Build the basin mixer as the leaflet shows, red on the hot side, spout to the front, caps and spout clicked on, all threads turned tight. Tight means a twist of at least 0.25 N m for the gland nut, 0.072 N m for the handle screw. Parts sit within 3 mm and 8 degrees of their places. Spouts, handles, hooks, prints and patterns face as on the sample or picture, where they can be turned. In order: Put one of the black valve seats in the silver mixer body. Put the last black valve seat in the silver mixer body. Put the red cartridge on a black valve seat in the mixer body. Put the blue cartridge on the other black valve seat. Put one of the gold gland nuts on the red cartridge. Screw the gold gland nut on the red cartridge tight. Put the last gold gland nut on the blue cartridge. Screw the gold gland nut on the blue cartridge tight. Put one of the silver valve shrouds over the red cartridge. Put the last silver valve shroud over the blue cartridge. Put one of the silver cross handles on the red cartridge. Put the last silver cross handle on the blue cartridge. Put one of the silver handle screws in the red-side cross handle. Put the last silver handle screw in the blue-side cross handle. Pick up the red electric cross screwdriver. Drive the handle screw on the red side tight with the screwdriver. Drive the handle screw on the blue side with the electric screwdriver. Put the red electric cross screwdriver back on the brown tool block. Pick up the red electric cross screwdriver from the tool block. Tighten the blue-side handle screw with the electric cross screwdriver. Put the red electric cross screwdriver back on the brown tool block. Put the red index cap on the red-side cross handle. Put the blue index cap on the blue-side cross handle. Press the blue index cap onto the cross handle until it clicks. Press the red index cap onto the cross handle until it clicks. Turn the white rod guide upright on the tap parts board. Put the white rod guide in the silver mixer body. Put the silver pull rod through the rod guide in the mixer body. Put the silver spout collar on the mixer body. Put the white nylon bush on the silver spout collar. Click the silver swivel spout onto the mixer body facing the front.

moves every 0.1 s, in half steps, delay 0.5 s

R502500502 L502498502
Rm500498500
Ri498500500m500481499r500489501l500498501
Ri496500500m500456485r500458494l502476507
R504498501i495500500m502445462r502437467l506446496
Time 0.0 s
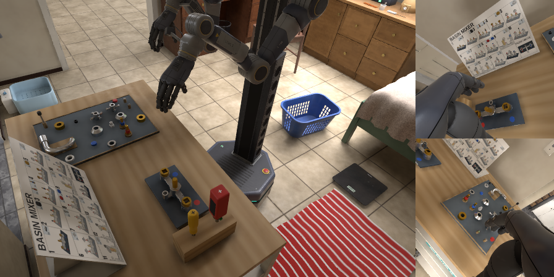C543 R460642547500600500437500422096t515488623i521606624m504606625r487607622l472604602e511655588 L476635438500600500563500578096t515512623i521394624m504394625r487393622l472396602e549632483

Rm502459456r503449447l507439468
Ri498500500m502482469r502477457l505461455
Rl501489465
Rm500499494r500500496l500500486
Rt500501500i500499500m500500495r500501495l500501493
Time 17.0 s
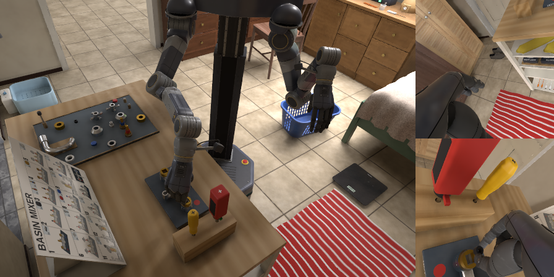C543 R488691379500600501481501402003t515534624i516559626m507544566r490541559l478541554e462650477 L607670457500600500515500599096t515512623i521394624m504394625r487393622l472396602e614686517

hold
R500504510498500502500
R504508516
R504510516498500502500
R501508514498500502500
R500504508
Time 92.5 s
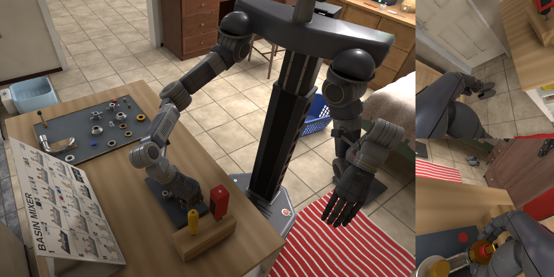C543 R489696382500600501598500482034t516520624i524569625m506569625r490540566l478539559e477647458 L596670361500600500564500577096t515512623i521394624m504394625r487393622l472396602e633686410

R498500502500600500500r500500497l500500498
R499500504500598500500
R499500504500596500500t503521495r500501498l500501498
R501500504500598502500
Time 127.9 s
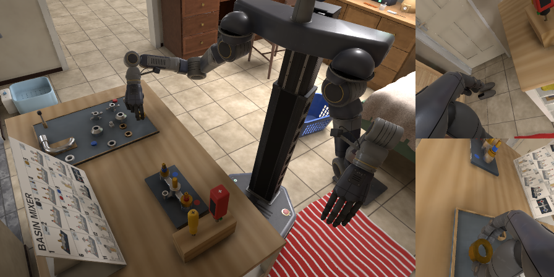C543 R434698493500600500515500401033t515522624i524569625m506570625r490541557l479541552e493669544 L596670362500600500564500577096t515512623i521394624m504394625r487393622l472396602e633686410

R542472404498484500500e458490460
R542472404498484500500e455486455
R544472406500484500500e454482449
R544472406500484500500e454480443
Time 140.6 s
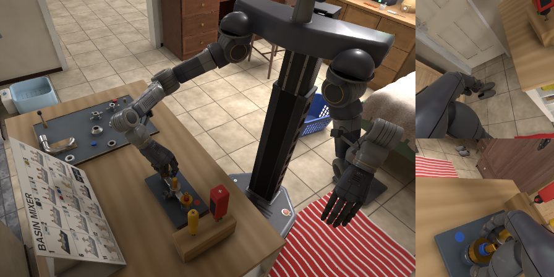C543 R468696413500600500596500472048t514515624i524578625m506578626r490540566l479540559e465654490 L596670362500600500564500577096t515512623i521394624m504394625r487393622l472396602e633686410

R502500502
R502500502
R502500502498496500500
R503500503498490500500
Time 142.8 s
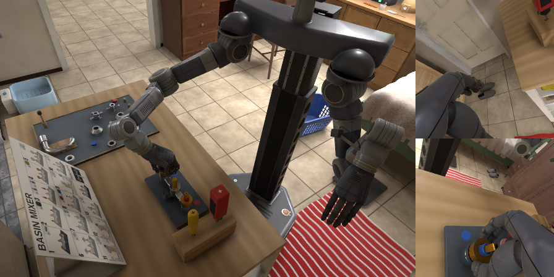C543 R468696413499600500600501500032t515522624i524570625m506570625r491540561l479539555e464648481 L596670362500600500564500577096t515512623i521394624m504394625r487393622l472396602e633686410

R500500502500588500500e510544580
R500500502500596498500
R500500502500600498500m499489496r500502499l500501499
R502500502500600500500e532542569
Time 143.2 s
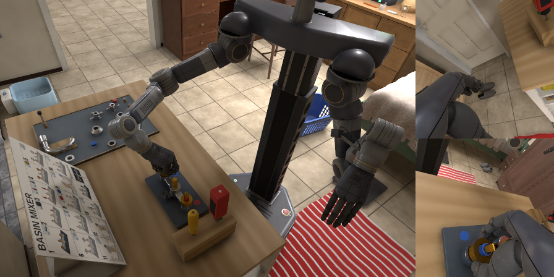C543 R468696413499600500598501480032t515522624i524570625m506570625r491540558l479539553e464651486 L596670361500600500564500577096t515512623i521394624m504394625r487393622l472396602e633686410

R502500502500600500500
R502500502500600500500t503521494r500501499l500501499
R502500502500600500500
R502500502500600500500
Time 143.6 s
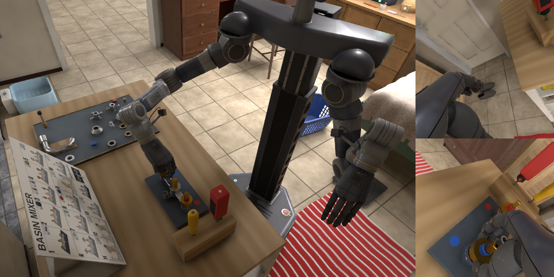C543 R468696413500600500569500428032t514522624i524569625m507570626r490540557l479540552e467659499 L596670362500600500564500577096t515512623i521394624m504394625r487393622l472396602e633686410

R502500502500600500500
R502500500500600500500
R502498500500600500500e515518439
R502498502500598500500
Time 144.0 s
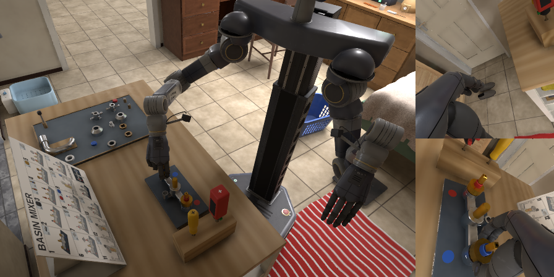C543 R468697413499600500492500400032t514522624i524569625m506570625r490542556l478542551e476670512 L596670362500600500564500577096t515512623i521394624m504394625r487393622l472396602e633686410

R502498500500586500500
R502498500502570500500t504521495e500492434
R502498502502546502500
R502498502502520502500
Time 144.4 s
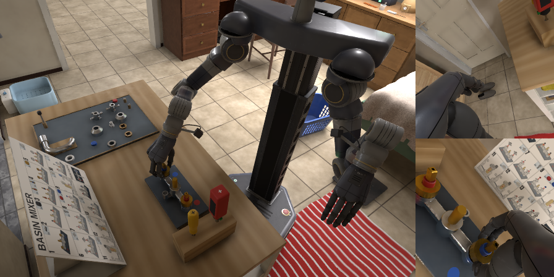C543 R468696413500600499427500432032t514522624i524569625m506570625r490543556l478542551e482677503 L596670362500600500564500577096t515512623i521394624m504394625r487393622l472396602e633686410

hold
hold
Rt502511498i499495499m500494498
R502498502500494500500t499500500i500499500m500499500
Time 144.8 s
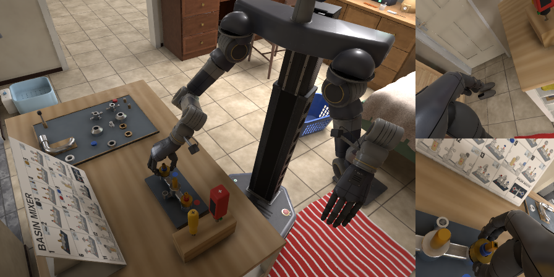C543 R468697413500600499403499477032t514522624i524569625m506570625r490543556l478542551e483676491 L596670362500600500564500577096t515512623i521394624m504394625r487393622l472396602e633686410

R502498502500478500500t500499500i500501500m500501500
R502498502502456500500t500498500i500503500m500503500
R500500502502428500500t500497500i500504500m500504500e491500561
R500500502500406500500
R499500504500394500500i500501500m500502500r500500501
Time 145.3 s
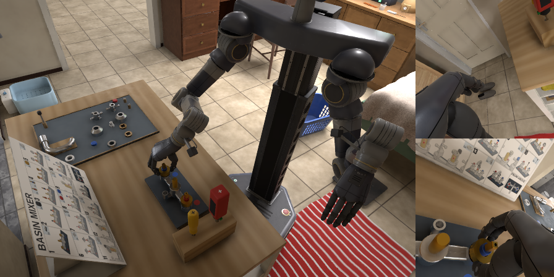C543 R468697413499600500402499479033t514522624i524569625m506570625r490543556l478542551e483676490 L596670362500600500564500577096t515512623i521394624m504394625r487393622l472396602e633686410

R499498504500390500500t501500500i500501500r500497503l500499501e473472563
R498498502500392498500r500498506l501498505
R498500502500394498500r500499504l500498504
R498498502498396498500r500500503l501499506
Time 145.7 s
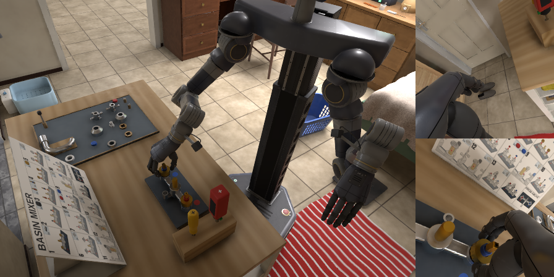C543 R468697412500600500414500449038t514519624i524573625m506573626r490543556l478542551e483677498 L596670361500600500564500577096t515512623i521394624m504394625r487393622l472396602e633686410

R498498502498396498500r500500502
R500498502500392500500l501500504
R502498500500390500500r500500502l500500502
R502496500500390500500r500500502
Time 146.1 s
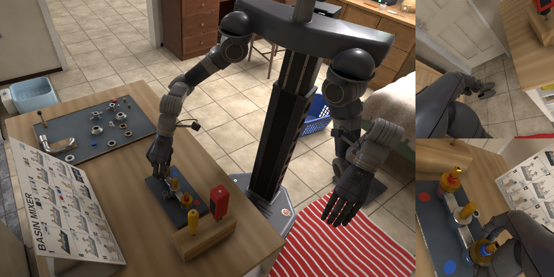C543 R468697413500600501477501403042t514518624i524575625m506575626r490540559l478541552e477671511 L596670362500600500564500577096t515512623i521394624m504394625r487393622l472396602e633686410

R500498500498392500500r500500502e477442405
R500498502498408498500r500500502
R500498502500430500500t501502500i500498500m501496499
R502498502500454500500t501505500i500495500m501494499
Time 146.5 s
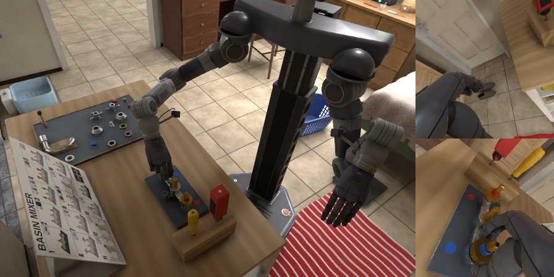C543 R468697413499600501561501421042t514518624i524575625m506575626r490540563l479539559e467659502 L596670362500600500564500577096t515512623i521394624m504394625r487393622l472396602e633686410

R502498502500474500500
R501498504500488500500t500504500i500495500m500495500
Rt500501500i500499500m499500500
R500500502t500510498i499496499m500496499r500500499l500500499
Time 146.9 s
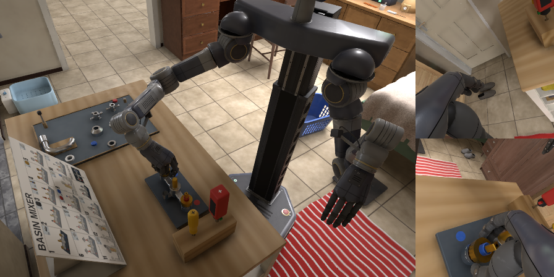C543 R468697413500600500597500476042t514518624i524575625m506575626r490540565l478539559e464651488 L596670361500600500564500577096t515512623i521394624m504394625r487393622l472396602e633686410

R500500502500502502500t501518496i499492498m500493497r500500497l501500497
R500500502500516502500t501522494i499490497m500490496
R500500502500534500500t501520495r500500497
R500500502500556500500t502521495i498489498m499490497r500500497l500500498e498524554
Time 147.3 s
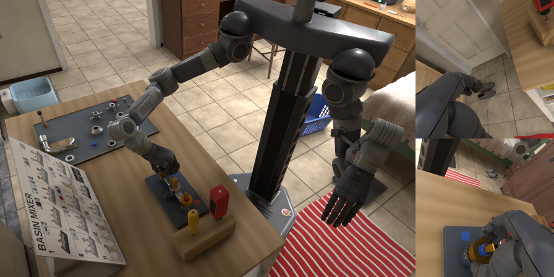C543 R468696413500600499600500500035t515521624i524571626m507570625r490540566l478539559e464647481 L596670362500600500564500577096t515512623i521394624m504394625r487393622l472396602e633686410

R500500502498578500500l500500498
R500500502498592500500r500500497l500501498e509544586
R500500502500598500500
R500500502500600500500i499489497r500501497l500501498
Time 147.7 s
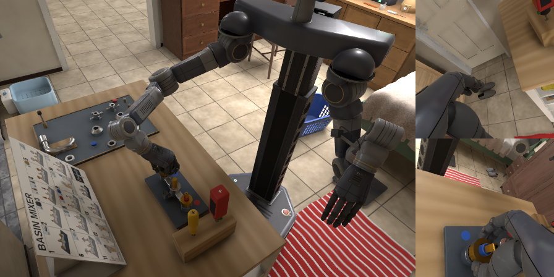C543 R468696413500600500600500492032t515523624i524570625m506569625r490540563l479539557e464649484 L596670361500600500564500577096t515512623i521394624m504394625r487393622l472396602e633686410

R500500502500600500500e531540567
R500500502500600498500
R502500502498600498500t503521494r499501499l500501498
R502500502500600500500
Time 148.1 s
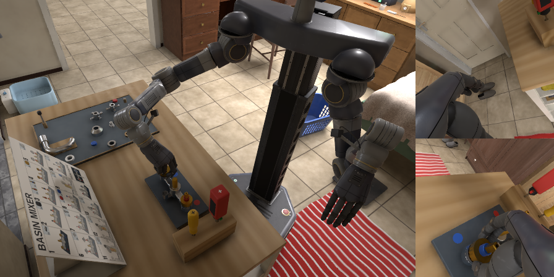C543 R468696413499600500578501437032t514523624i524570625m506569625r491540560l479540554e466658501 L596670362500600500564500577096t515512623i521394624m504394625r487393622l472396602e633686410

R502500500500600500500
R502500500500600500500r500501499
R502500500500600500500e521526446
R502500500502600500500
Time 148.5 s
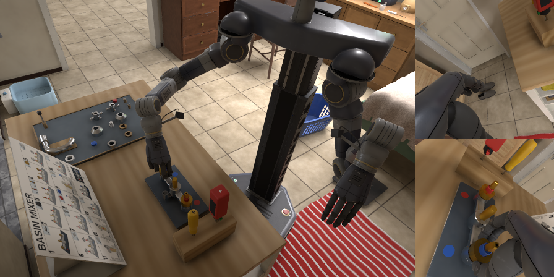C543 R468697413500600500515500401032t514523624i524570625m506569625r491541557l479541552e474667513 L596670362500600500564500577096t515512623i521394624m504394625r487393622l472396602e633686410

R500500500502598500500
R500500500500582502500e506500427
R502500502500562502500
R502498502502538500500
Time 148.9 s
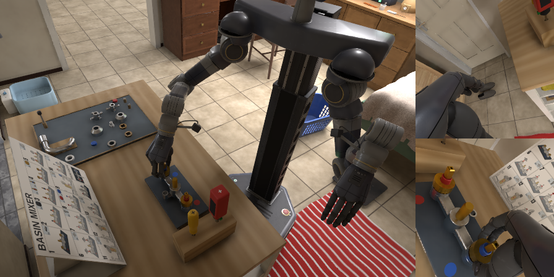C543 R468697413500600499452499412032t514523624i524570625m505569625r490542557l478542551e479673510 L596670362500600500564500577096t515512623i521394624m504394625r487393622l472396602e633686410

Rt505521495r500501500
hold
hold
Rt504518496i498491498m501491497
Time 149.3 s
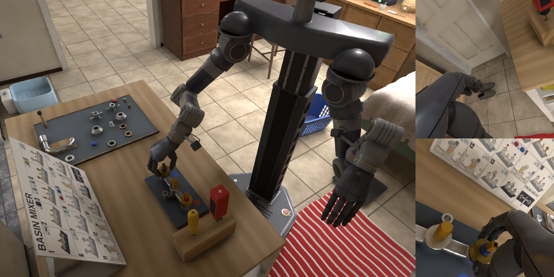C543 R468697413499600499405499468032t513522624i524569625m505569625r490542556l478542551e482676493 L596670362500600500564500577096t515512623i521394624m504394625r487393622l472396602e633686410

R502500500502494500500t501508499i499496499m500496499
R502500500502480500500t500499500i500501500m500501500
R502500500502462500500t500498500i501502500m500502500
R502500502502436500500t500497500i500503500m500503500e490498556
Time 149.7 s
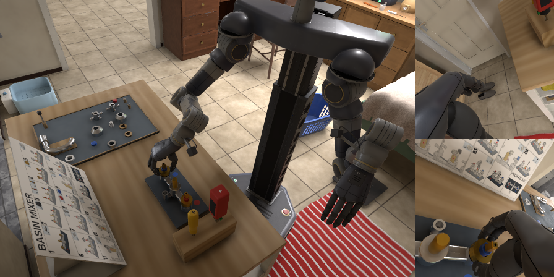C543 R468697413500600499402499479032t514523624i524570625m505569625r490543556l478542551e482675491 L596670362500600500564500577096t515512623i521394624m504394625r487393622l472396602e633686410

R501500504500416500500t500497500i500504500m500503500
R499500504500406500500e486488573
R501500504500402500500m500502500r500499501l500499501
R498500502500400500500r500500503
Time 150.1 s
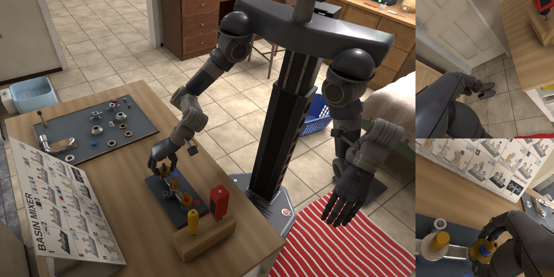C543 R468696413500600499405500470035t514521624i524571625m505570625r490543556l478542551e482676494 L596670362500600500564500577096t515512623i521394624m504394625r487393622l472396602e633686410

R498500502500400500500m501501500r500498506l501498505
R498498502500400500500t501500500r500499503l501499504
R498498502500400500500r500497504l500499503
R500498502500398498500r500498503l501499503
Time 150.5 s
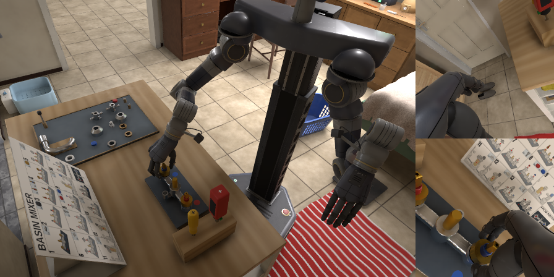C543 R468697413500600500433500425041t514518624i524574625m505574625r490543556l478542551e480675506 L596670362500600500564500577096t515512623i521394624m504394625r487393622l472396602e633686410

R500498502500398498500
R500498500500400500500r500500502l501499502e466452432
R502498500500400500500l500500502
R502498502500402500500r500501501
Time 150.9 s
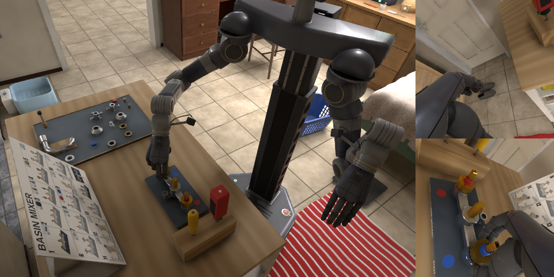C543 R468697413499600500502500400042t514518624i524575625m506575625r490541561l479540555e473667513 L596670362500600500564500577096t515512623i521394624m504394625r487393622l472396602e633686410

R502498502500406500500r500501501
R500498502500422500500e497458423
R500498502500442500500t500504500i500496500m500496500
R500498502498464500500t500505500m500495500
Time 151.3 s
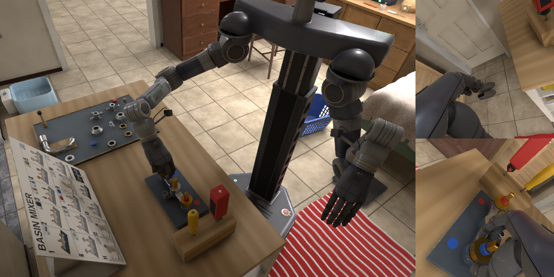C543 R467697413499600500576501435042t515518624i524575625m506575625r490539564l479538558e464655498 L596670362500600500564500577096t515512623i521394624m504394625r487393622l472396602e633686410

R500498502498480500500t500505500i500495500m500495500
R500500502500490500500t500499500i500495500m500495500
Rt500504499i499498500m500498499
Rt500513497i499495499m500495498r500500498l500501498
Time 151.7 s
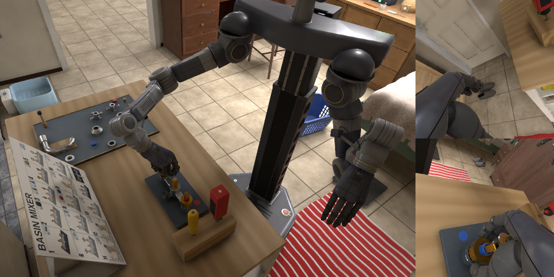C543 R468697413500600500600500493042t515518624i524575625m506575625r490540566l479539559e463647482 L596670361500600500564500577096t515512623i521394624m504394625r487393622l472396602e633686410

R498500502500504502500t501522495i499492498m500492497r500500497l501500497
R500500502500520502500t502522495i499490498m500491497l501500497
R501500504500540500500t502518496r500500497l501500497
R501500504500564500500t502514497i499492498m499492498r500500497e496526562
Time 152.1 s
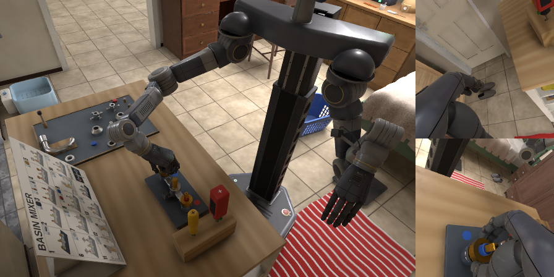C543 R468696413500600499600500507035t515520625i524571626m506570626r490540566l479539559e464646479 L596670362500600500564500577096t515512623i521394624m504394625r487393622l472396602e633686410

R501500504500584500500t503517496i499491498l500500498
R501500504498596500500t503519495m499490497r500500497l500500498
R500500502498600500500t503521495i498489498l500500498e518546590
R500500502500602500500r499501497l500501498
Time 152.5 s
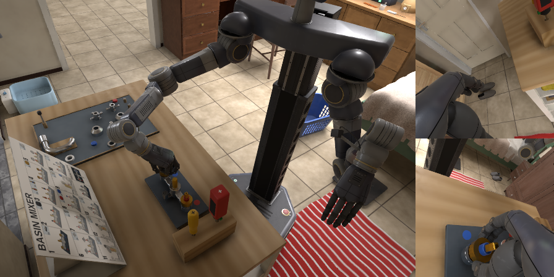C543 R468697413500600500600500497032t514523624i524570625m507570625r491540563l479539556e463648483 L596670361500600500564500577096t515512623i521394624m504394625r487393622l472396602e633686410

R502500502500604500500i498489497
R502500502498602500500l500501499
R502500502498602500500
R502500502500602500500r500501499l500501499e529534512
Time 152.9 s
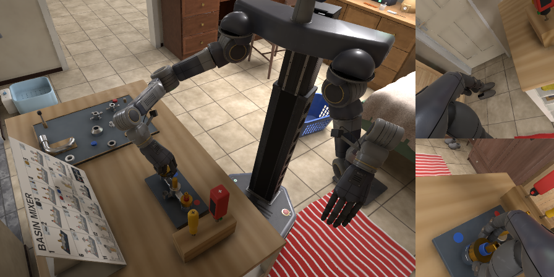C543 R468697413499600500579500439032t514523624i524570625m506570625r491540559l479539554e465657501 L596670362500600500564500577096t515512623i521394624m504394625r487393622l472396602e633686410

R502500500500602498500
R502500500500602500500
R502500500500602500500r500502499l500501500e522530442
R502500500500602500500
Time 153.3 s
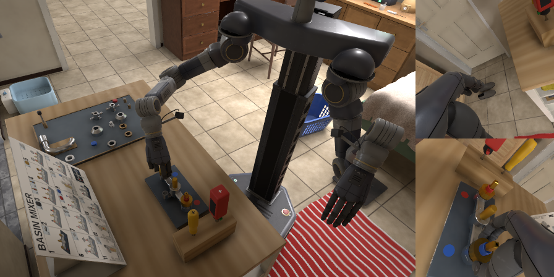C543 R468697413499600500514500401032t514523624i523570625m506570625r490541557l479540552e472665513 L596670362500600500564500577096t515512623i521394624m504394625r487393622l472396602e633686410

R500500500500598500500
R500500500500582502500e506500425
R502500500502560502500t505522494
R500498500502532500500
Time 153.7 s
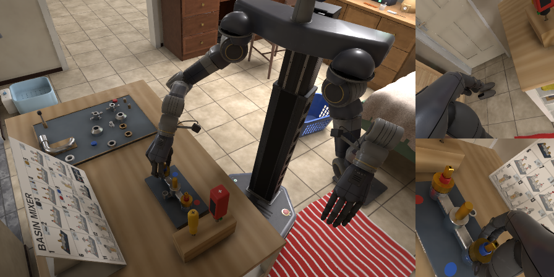C543 R468697413500600500442500418032t514523624i523570625m505570625r490542556l478541551e478673507 L596670362500600500564500577096t515512623i521394624m504394625r487393622l472396602e633686410

R500498500502512500500
hold
hold
R500500500500498500500t503517496i500492498m500493497
